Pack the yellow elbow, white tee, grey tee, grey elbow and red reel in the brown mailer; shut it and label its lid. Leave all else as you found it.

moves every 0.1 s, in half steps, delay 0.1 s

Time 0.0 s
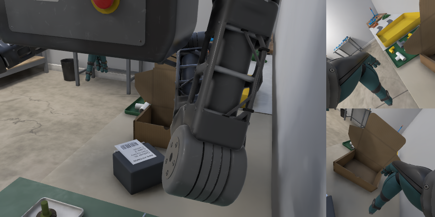C524 R525585446501600500534500594096t515488623i521606624m504606625r487607622e517561336 L442582510501600501466501406096t515512623i521394624m504394625r487393622e372558424

hold
R500496500 L500496500
R500486500e500486500 L500486500e500486500
R500474500e500472500 L500474500e500472500
R500462500e500460500 L500462500e500462500
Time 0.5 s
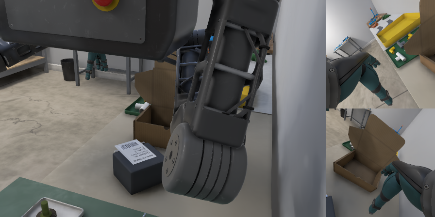C524 R525582446501600500534499594096t515488623i521606624m504606625r487607622e517558336 L442579510501600501466501406096t515512623i521394624m504394625r487393622e372555424

R500454500e499460503 L500454500e499458503
R500448500e498458504 L500448500e500456504
R500452500e498458501 L500452500e501458502
R500458500e500458500 L500458500e500458500
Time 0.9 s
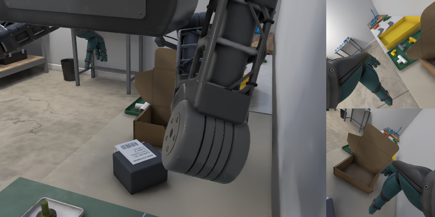C524 R525573446501600500534500594096t515488623i521606624m504606625r487607622e516551336 L442570510500600501466501406096t515512623i521394624m504394625r487393622e372548425

R500460500e502458499 L500460500e500458500
R500460500e500458500 L500460500e500458500
R500458500e500458500 L500458500e500458500
R500458500e500458500 L500460500e500458500
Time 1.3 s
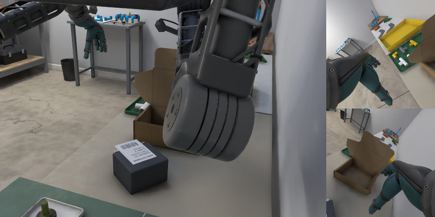C524 R525564446501600500534500594096t515488623i521606624m504606625r487607622e516542336 L442561510501600501466501406096t515512623i521394624m504394625r487393622e372539425

R500458500e500458500 L500458500e500458500
R500460500e500458500 L500460500e500458500
R500460500e500458500 L500458500e500458500
R500458500e500458500 L500458500e500458500
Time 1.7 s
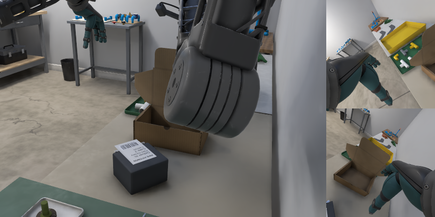C524 R525555446501600500534500594096t515488623i521606624m504606625r487607622e516534336 L442552510501600501466501406096t515512623i521394624m504394625r487393622e372530425

R500460500e502458499 L500460500e502458499
R500468500e502456496 L500468500e501458494
R500482500e502468496 L500482500e501470494
hold
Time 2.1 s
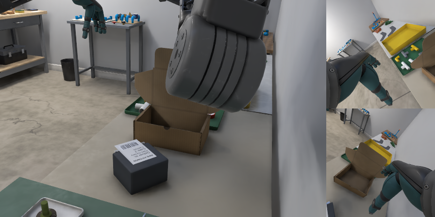C524 R525547446501600500534499594096t515488623i521606624m504606625r487607622e517524336 L442544510501600501466501406096t515512623i521394624m504394625r487393622e372521424

hold
L500498500
hold
hold
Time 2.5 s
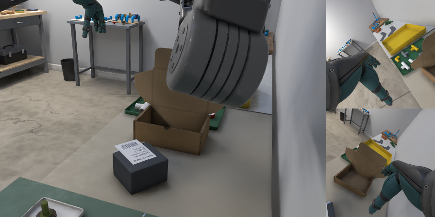C524 R525547446501600500534500594096t515488623i521606624m504606625r487607622e517523336 L442544510501600501466501406096t515512623i521394624m504394625r487393622e372520424

B501500498
B506500490
B515500478
B524500464
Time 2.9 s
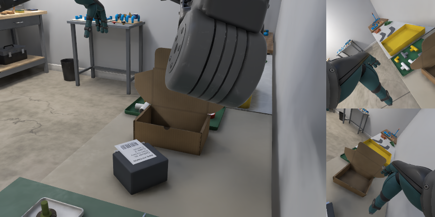C524 R526547447501600500535500594096t515488623i521606624m504606625r487607622e517523336 L445544511500600501465501406096t515512623i521394624m504394625r487393622e372520426

R502498503 B532501452
B538503442
B544505434
B548507428
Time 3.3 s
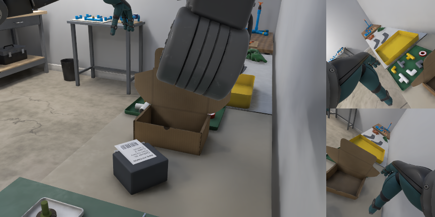C524 R539547452501600500549499587096t515488623i521606624m504606625r487607622e514523343 L468544528501600501451501413096t515512623i521394624m504394625r487393622e383520451

B550510424
B550513423
B549516425
B545518429
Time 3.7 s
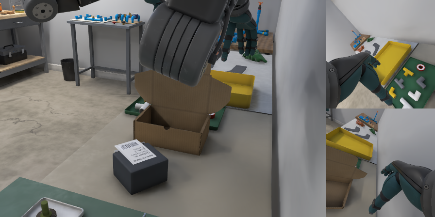C524 R559547458501600500569499572096t515488623i521606624m504606625r487607622e506523360 L509544550501600500431501428096t515512623i521394624m504394625r487393622e410520500

B539518435
B533517443
B526515454
B518511466
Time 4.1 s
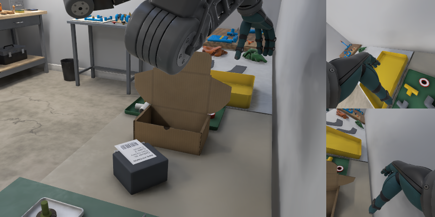C524 R569547461501600500581499559096t515488623i521606624m504606625r487607622e500523374 L536544560501600500419501441096t515512623i521394624m504394625r487393622e429520528

B511507479
hold
hold
hold
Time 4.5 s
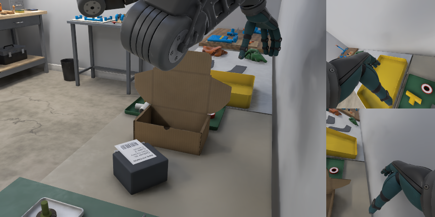C524 R571547461501600500583499556096t515488623i521606624m504606625r487607622e499523377 L542544561501600500417501444096t515512623i521394624m504394625r487393622e434520534

hold
hold
hold
hold
Lm500502500
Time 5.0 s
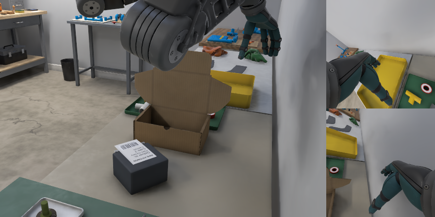C524 R571547461501600500583500556096t515488623i521606624m504606625r487607622e499523376 L541544561501600500417501444096t515512623i521394624m504394625r487393622e434520533

Li498500500m500519499r500511501
Li496500500m500544485r500542494
Li495500500m502554462r502563467
Lm502540457r503550448
Li498500500m502516470r502522457
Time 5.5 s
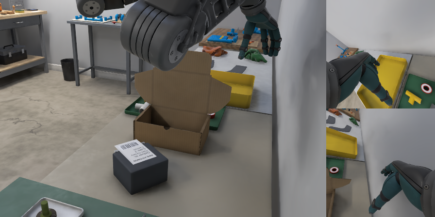C524 R571547461501600500583500556096t515488623i521606624m504606625r487607622e499523376 L541544561501600500417501444080t515512623i517394624m504440608r488439612e434520533

Lr501502478
Lm500501494r500500492
Lt500499500i500501500m500500496r500499496
R507504516499498502500e526516510 L496506500500494500500t500488501i500511501m500500497r500500498
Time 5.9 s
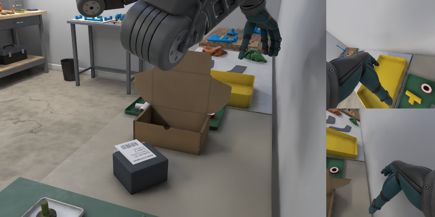C524 R571547461501600500583500556096t515488623i521606624m504606625r487607622e499523376 L541544561501600500417501444072t515512623i515395624m506456577r490460567e434520533

R519512540499498504500e568538524 L487518501500484500500t500485501i500513501
R534518567497496507500e605552543 L480528501500472500500t500486501i500515501
R543522583496496509500e632548558 L474536501500464500500t500487500i500514500
R548524592494494510500e642536564 L471538502500462500500t500493500i500507500m500500499
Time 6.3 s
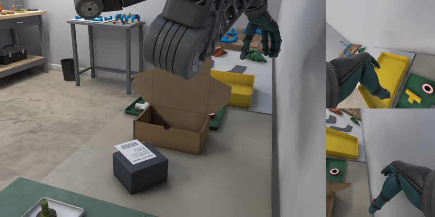C524 R574550469498600499582503558096t515488623i521606624m504606625r487607622e511529381 L539547561501600500424501435050t515498624i515409625m506456575r490460566e433521529

R548528592494494510500e640522566 L470540501502462501500t501480499i501519499m500500497r500500498
R543524583496496509500e624508555 L470540501502460501500t500494500i500506500m500500499r500499500
R535518565497496507500e602496540 L470542501500460500500t501481497i501518497m500500498r500499498
R521510540e566492524 L470542501500460500500t499507500i499492500m500500502r500500501
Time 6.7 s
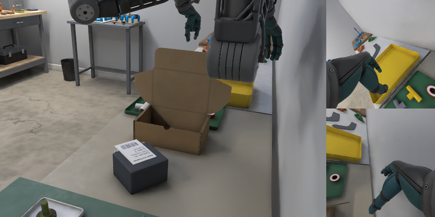C524 R584555488490599494579511560096t515488623i521606624m504606625r487607622e540535395 L532556562501600501446501416025t516481624i516426625m506456573r490460565e431525518

R509504516e527496508 L469540503500460500500
Re504500500 L470540501499460502500
L471540502502462501500t500504500
R500500500 L471540502502462501500
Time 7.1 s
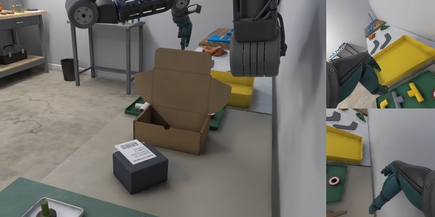C524 R586556493489599493578513561096t515488623i521606624m504606625r487607622e549534398 L526564562501600500473500404034t515487624i515419625m506456574r490460566e433527507

L470540501500462500500
L470540501500460500500e512506481
L471540504502460501500e506502500
L470538505502460501500e510504497
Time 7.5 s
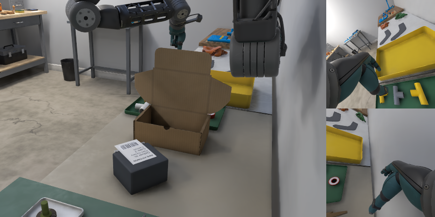C524 R586556493489599494578513561096t515488623i521606624m504606625r487607622e549534398 L520573562501600500502500400035t515488624i515419625m506456575r490460566e436529499

L471540502500462500500e510502502
L470542499499462502500e509504506
L469540503499462502500e507502516
L471540504500460500500e510504508
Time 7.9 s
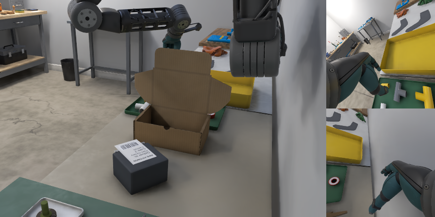C524 R586556493489599494578513561096t515488623i521606624m504606625r487607622e549534398 L513582563500600501530500405035t515488624i515419625m506456575r490460566e437529500

L471538504500460500500e514504501
L470540501500460500500e512504507
L469540503500460500500e515506506
L469540503500462500500e515506506
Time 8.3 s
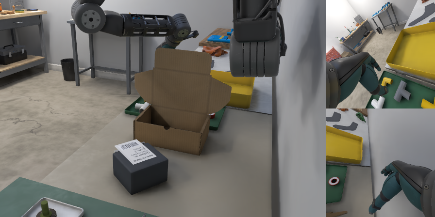C524 R586556493489599494578513561096t515488623i521606624m504606625r487607622e549534398 L507591563500600500557500418035t515488624i515419625m506456575r490460566e439530502

L471540502500462500500e513504510
L469540503500462500500e517504507
L469538503500460500500e516504513
L470540501500460500500e516504513
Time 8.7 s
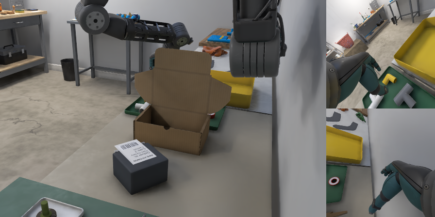C524 R586556493489599494578513561096t515488623i521606624m504606625r487607622e549534398 L499600564500600500580500440035t515488624i515419625m506456575r490460566e443531504

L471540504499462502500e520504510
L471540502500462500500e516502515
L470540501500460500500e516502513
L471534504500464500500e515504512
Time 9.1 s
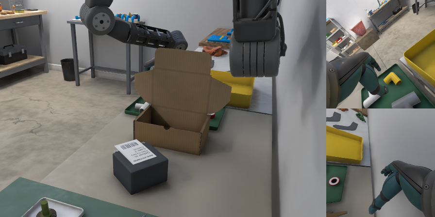C524 R586556493489599494578513561096t515488623i521606624m504606625r487607622e549534398 L494608564500600500593500462035t515488624i515419625m506456575r490460566e446532506

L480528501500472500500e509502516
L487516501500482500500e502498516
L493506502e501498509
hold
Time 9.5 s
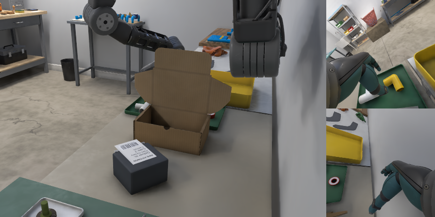C524 R586556493489599494578513561096t515488623i521606624m504606625r487607622e549534398 L489614565500600500599500483035t515488624i515419625m506456575r490460566e448532509

hold
L501502498t500498500i500501500
L503518493t500494500i500505500
L505534487502502501500
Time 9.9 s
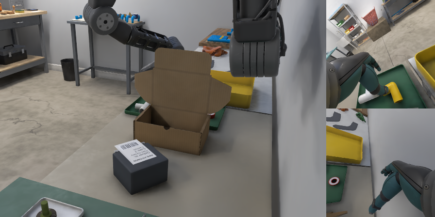C524 R586556493489599494578513561096t515488623i521606624m504606625r487607622e549534398 L489615565500600500599500484034t515487624i515419625m506456575r490460566e448532509

L508542486t500495500i500505500
L506542490t500497500i500504500
L503538497t500497500i500504500
L500532500t500497500i500504500
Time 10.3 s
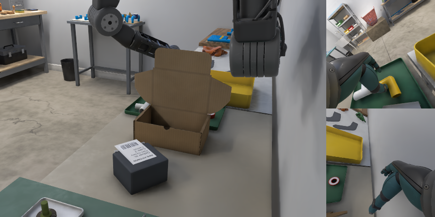C524 R586556493489599494578513561096t515488623i521606624m504606625r487607622e549534398 L490624562500600500598500483025t515481624i515425625m506456575r490460566e452533508

L500518500t500497500i500504500
Lt500502500i500504500
Li500504500
L500500500i500504500
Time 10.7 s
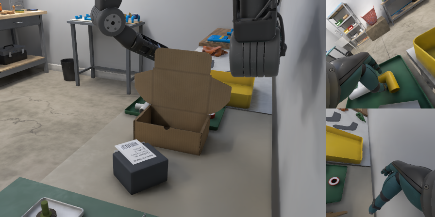C524 R586556493489599494578513561096t515488623i521606624m504606625r487607622e549534398 L491627562500600501599500483022t515480624i515430625m506456574r490460566e454533509

Li500504500
Li500504500
Li500504500
Li500504500
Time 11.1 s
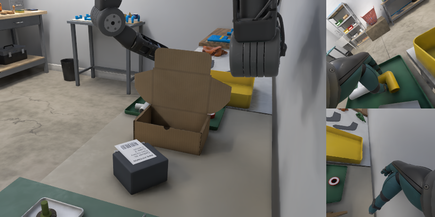C524 R586556493489599494578513561096t515488623i521606624m504606625r487607622e549534398 L490627562500600501599500483021t515481624i516435625m506456574r490460566e454533509

Li500504500
Li500505500
Li500505500
L500496500i500505500
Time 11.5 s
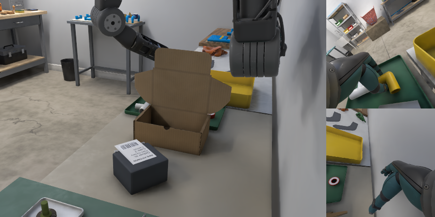C524 R586556493489599494578513561096t515488623i521606624m504606625r487607622e549534398 L491627562500600501599500483019t515481624i516440626m506456574r490460566e454533509

L500476500i500505500
L496456499t500495500i500503499
L482444491499506502500t501489499i501507497m500500498r500500499
L466442482499516502500t501483497i502512495m500500497r500500497e429486485
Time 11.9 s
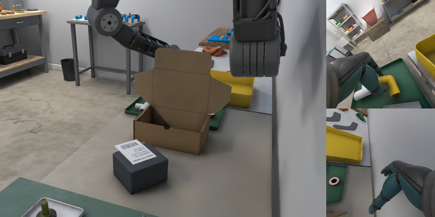C524 R586556493489599494578513561096t515488623i521606624m504606625r487607622e549534398 L490620562500600501598500482017t515481624i516443626m506456574r490460566e452533508

L441454468500526500500t501483496i502515494m500500497e403474479
L421468456498532499500t501482496i503516494m500500497r500500497e387460471
L412476444498534499500m500500497r500500497e386448466
L416478439500534500500m500500497e392438468
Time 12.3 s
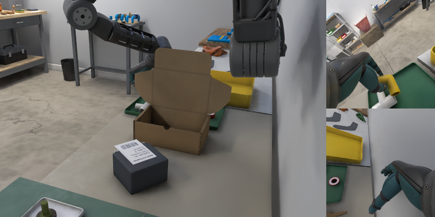C524 R586556493489599494578513561096t515488623i521606624m504606625r487607622e549534398 L476611554500600500593500463015t515479624i516443625m506456571r490460562e432527503

L421478433500532500500m500500497r500500497e400432471
L426478426500530500500e410428473
L438478418500528500500t502483497m500500497r500499497e425428473
L449476411500526500500e438432471
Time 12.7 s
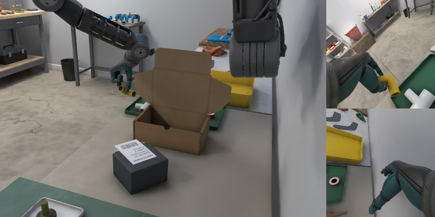C524 R586556493489599494578513561096t515488623i521606624m504606625r487607622e549534398 L458606537500600501580500441015t514479624i517443625m506456567r490459558e407509495

L466476405500524500500m500500497r500499498e453442471
L485476402500520500500e468456472
L511476401500518500500m500499497r500499499e486474471
L530476402500516500500e501492466
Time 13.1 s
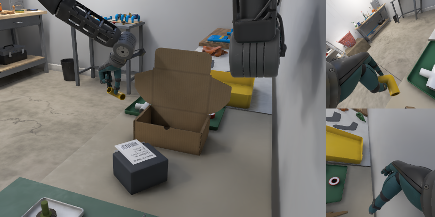C524 R586556493489599494578513561096t515488623i521606624m504606625r487607622e549534398 L454601519500600501571501430015t515479624i517443625m506456564r490458556e400501491

L548478409498514499500e514508465
L564480418498512499500e527524463
L579482430500510500500e539536461
L586486439500508500500e550544461
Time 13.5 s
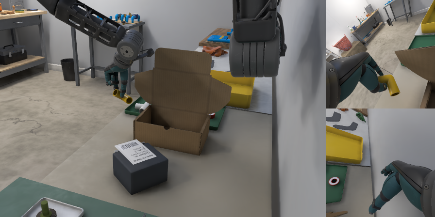C524 R586556493489599494578513561096t515488623i521606624m504606625r487607622e549534398 L467596499500600500563500422016t515479624i517443625m506455562r490458556e404504481

L591490448e559556480
L597492456500502500500t503483496r500499500e566562496
L601498467500500500500e578560488
L603506472e585554475
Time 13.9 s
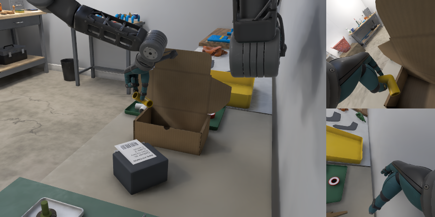C524 R586556493489599494578513561096t515488623i521606624m504606625r487607622e549534398 L485594490500600501561501421016t515479624i517442625m506455562r490457556e414513478

L602514480498496499500e593548472
L599518489500494500500e595542477
L583518496500494500500e582534494
L563516499498494499500e563530516
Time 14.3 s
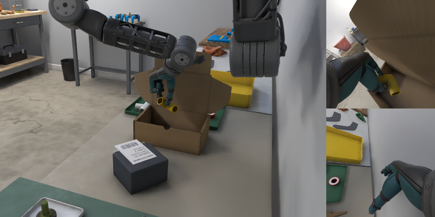C524 R586556493489599494578513561096t515488623i521606624m504606625r487607622e549534398 L506597486499600501564501423015t516479624i517442626m506455562r490457556e434523473

L532510502e533518519
L510504502e511508511
L498502499500500500500
L498500499
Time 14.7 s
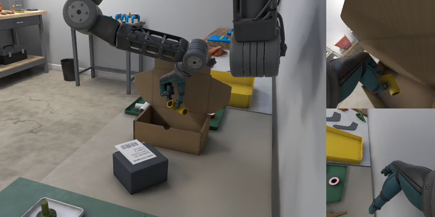C524 R586557493489599494578513561096t515488623i521606624m504606625r487607622e549534398 L513599486499600500565500424015t516479624i517442626m506455562r490457556e442528475

L499502502
L501518513
L502538527501498498500
L504556534
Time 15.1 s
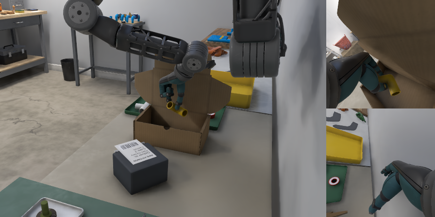C524 R586556493489599494578513561096t515488623i521606624m504606625r487607622e549534398 L513602488500600500566500425015t516479624i517442626m506455562r490457556e443528476

L502566533
L501570524500498500500
L502570512e528510515
L501564503e529512524
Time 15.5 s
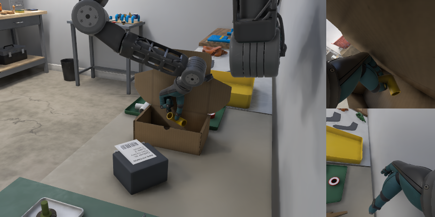C524 R586556493489599494578513561096t515488623i521606624m504606625r487607622e549534398 L513618494500600500567500426015t516479624i517442626m506455562r490457556e449531479

L499554502e525510529
L499540502e520508521
L500528500
L500516500
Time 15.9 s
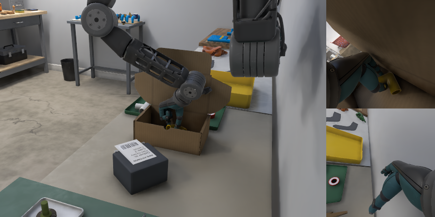C524 R586556493489599494578513561096t515488623i521606624m504606625r487607622e549534398 L513626494500600501567500426015t516479624i517442626m506455562r490457556e453532483

L500506500
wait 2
Lt501492499i501508498
Lt500501500i500501500
Lt500502500i500498500
Lt500504500i500496500
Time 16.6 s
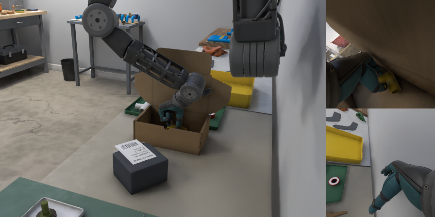C524 R586556493489599494578513561096t515488623i521606624m504606625r487607622e549534398 L513628494501600500567500426017t515480624i516441626m506455562r490457556e454532484

Lt500506500i499486499m500500502r500501502
Li499487499m500503504r500502506
Lt500499500i499491500m500502508r500503507
Lt500494500m500502508r500502506
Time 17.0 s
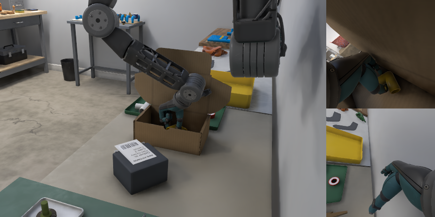C524 R586556493489599494578513561096t515488623i521606624m504606625r487607622e549534398 L513628494500600500567500426028t515485624i516430625m506456564r490458558e454532484

L500484500i499500500m500500506r500501504
L501458498t500496500i500501500m500499504
L497434492m500499502
L493418480r500500501
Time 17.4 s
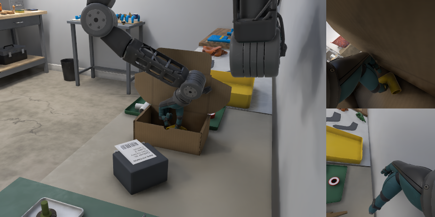C524 R586556493489599494578513561096t515488623i521606624m504606625r487607622e549534398 L513624494500600500567500426023t515480624i515427625m506457573r490460565e452532483

L490420470
L489434468e470490488
L492456476
hold
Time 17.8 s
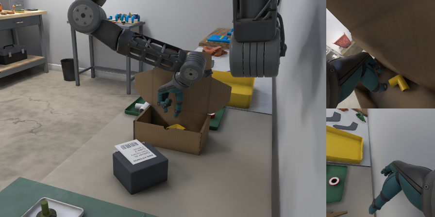C524 R586556493489599494578513561096t515488623i521606624m504606625r487607622e549534398 L512608488501600500567500426022t515479624i515428626m506457574r490460566e444529480

L501496496
hold
L500500500
L497498490503506499500t500509500i500491500
